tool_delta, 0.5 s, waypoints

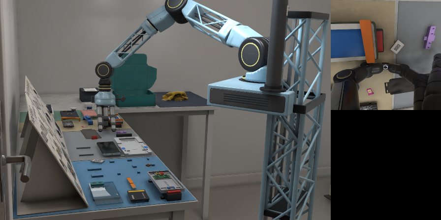R -278 526 2038, 2 99 -10, 22 -10 -97, 9, tips 0 -18 158, 30 118 163, 0 15 160, -30 118 163. Base. Camera 1336, 1 21 98, 100 -3 0

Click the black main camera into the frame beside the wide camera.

R500502480500500499491t500505497i500489507m500492496r500485510 B500500500
